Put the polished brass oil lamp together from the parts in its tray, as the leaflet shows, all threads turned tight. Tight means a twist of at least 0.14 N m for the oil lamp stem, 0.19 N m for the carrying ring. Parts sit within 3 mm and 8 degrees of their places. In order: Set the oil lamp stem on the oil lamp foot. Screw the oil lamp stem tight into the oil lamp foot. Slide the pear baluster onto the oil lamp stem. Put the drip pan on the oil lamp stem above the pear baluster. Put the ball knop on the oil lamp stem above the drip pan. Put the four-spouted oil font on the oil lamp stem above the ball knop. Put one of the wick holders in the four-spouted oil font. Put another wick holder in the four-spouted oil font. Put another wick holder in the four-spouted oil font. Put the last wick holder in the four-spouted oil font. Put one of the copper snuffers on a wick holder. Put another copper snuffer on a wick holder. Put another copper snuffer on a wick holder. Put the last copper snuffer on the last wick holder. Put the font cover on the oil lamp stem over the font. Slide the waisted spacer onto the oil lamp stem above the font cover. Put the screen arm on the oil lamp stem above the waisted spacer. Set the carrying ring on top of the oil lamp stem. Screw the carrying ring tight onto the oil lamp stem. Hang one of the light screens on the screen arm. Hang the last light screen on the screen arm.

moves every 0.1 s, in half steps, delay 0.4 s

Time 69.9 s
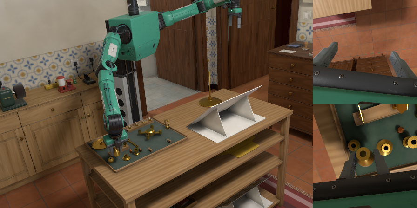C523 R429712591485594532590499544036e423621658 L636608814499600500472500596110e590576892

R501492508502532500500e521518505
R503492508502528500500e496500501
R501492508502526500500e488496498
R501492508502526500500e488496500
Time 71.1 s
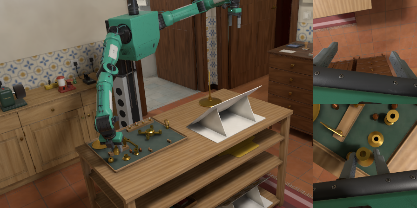C523 R431710592509593537597500476036e422624659 L636608814499600500472500596110e590576892

R501492504502518498500
R501494504502518500500
R503494504502518500500
R501492504502518500500
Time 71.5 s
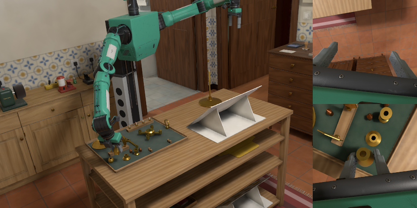C523 R431710592515592536593500462036e418622658 L636608814499600500472500596110e590576892

R501494504500518498500
R501494504500518498500
R500492502502518498500
R502492502502520500500
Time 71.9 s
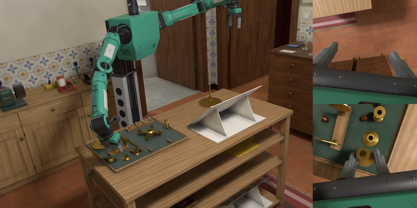C523 R432710592520592535587500450036e415622659 L636608814499600500472500596110e590576892

R502494502502520500500
R502494502502520498500
R502494500502522498500
R500492500502524498500
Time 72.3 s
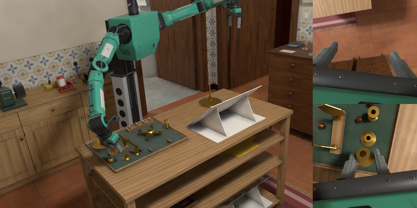C523 R432709592525591533579500439036e410620659 L636608814499600500472500596110e590576892

R502494502502524498500
R500494500502524498500
R502492498501526496500
R502492498501528496500
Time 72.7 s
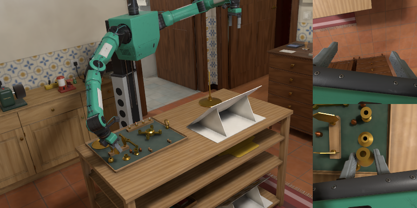C523 R433709592531590529569500427036e407618659 L636608814499600500472500596110e590576892

R502492498501530496500
R502494498501532496500
R501492496501536496500
R501494496501538494500
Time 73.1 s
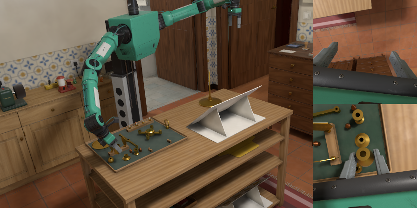C523 R433708591537589524554500416036e401616660 L636608814499600500472500596110e590576892

R503492494501542492500
R501492492503544492500
R501492492503548490500
R503492490500552488500
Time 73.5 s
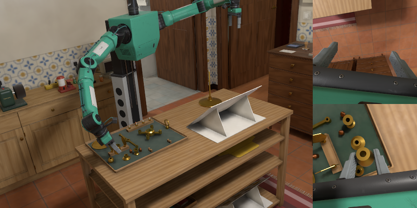C523 R434708590545588516533500406036e395614661 L636608814499600500472500596110e590576892

R502490486498556486500
R500490484496560484500
R499492490496544488500
R497492496497520494500
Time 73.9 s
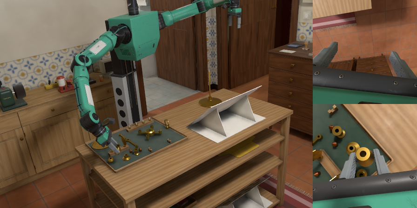C523 R434707587553585501501501400036e387610664 L636608814499600500472500596110e590576892

R500494500
hold
hold
hold
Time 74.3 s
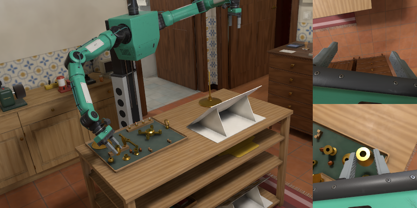C523 R434706584556580478462500407036e380605666 L636608814499600500472500596110e590576892

R500496500497508496500
R499494496497518494500
R497494494497524492500
R499492492495524491500
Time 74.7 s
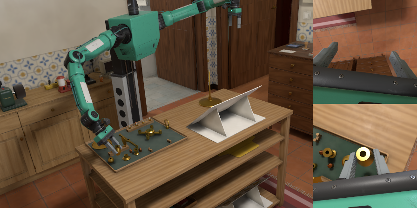C523 R435706584556579476460500408036e380604666 L636608814499600500472500596110e590576892

R499494494495522491500
R501492492495522491500
R501492492493520491500
R497494496495514495500
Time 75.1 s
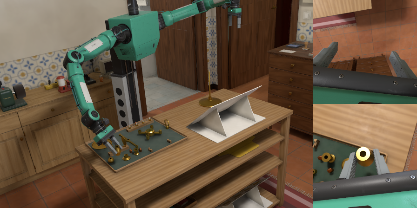C523 R435706582556577468451500413036e377605668 L636608814499600500472500596110e590576892

hold
hold
hold
hold
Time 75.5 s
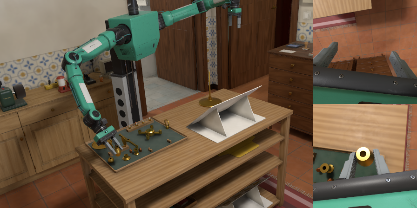C523 R435705580555571457438501422036e374608670 L636608814499600500472500596110e590576892

R499494504
R501484506503500504500
R499466508510498511500
R495444511517498520500
R490430517522500525500
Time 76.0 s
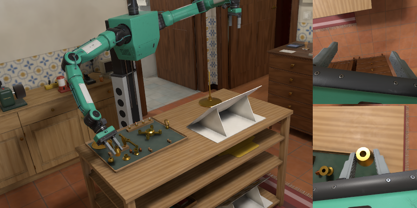C523 R435705580554571455435501424036e373608671 L636608814499600500472500596110e590576892

R487422522524500529500
R488408528524500529500
R488390534522500527500
R491380540515500518500
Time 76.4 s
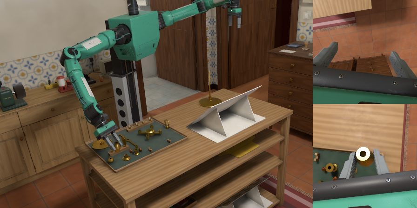C523 R435698581547580462436501423036e374600669 L636608814499600500472500596110e590576892

R498376543505500505500
R503374540492500489500
R505372534481500476500
R505376520473500467500
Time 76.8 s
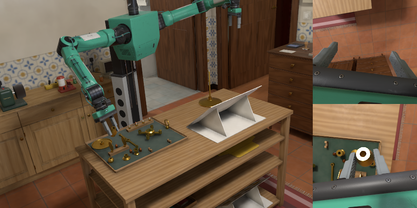C523 R432678586530592475436500424036e373585670 L636608814499600500472500596110e590576892

R507386505471498464500
R505414493476498469500
R504448485483500478500
R504474487490500487500
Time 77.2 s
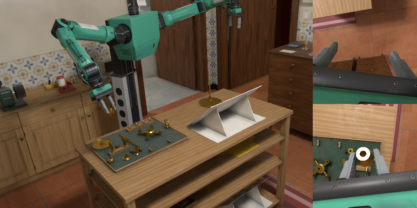C523 R433652593537587467435499424036e368562679 L636608814499600500472500596110e590576892

hold
hold
R499494504
hold
